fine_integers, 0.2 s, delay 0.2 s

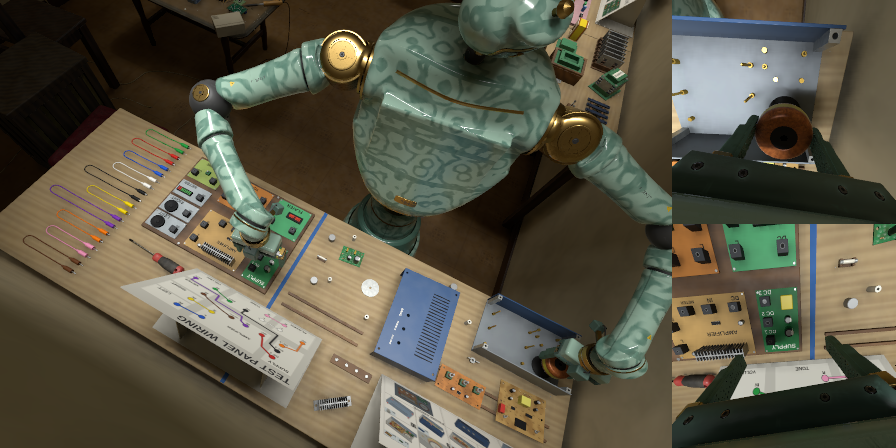R 394 -313 130, 0 1 -100, 0 100 1, 110. L 375 530 79, 0 0 -100, 32 95 0, 69. Base. Camera 685 -91 1034, -45 -7 -89, -33 94 10
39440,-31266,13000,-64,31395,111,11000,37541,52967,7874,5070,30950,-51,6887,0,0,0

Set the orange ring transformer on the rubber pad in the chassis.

39408,-31315,13000,-64,31390,118,11000,37468,52908,7439,5069,30940,-45,5879,-3,27,3
